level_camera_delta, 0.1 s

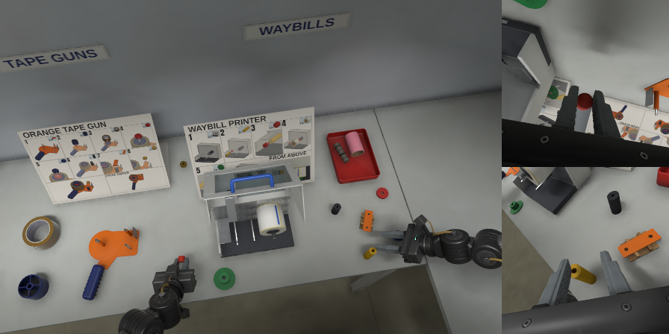R 386 1180 302, -75 62 24, 46 22 86, 40. L -234 1176 238, 2 71 71, -99 9 -6, 20. Camera 1293, -2 90 43, 100 2 0

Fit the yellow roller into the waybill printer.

R505502476518477487500 L500500500500500500480
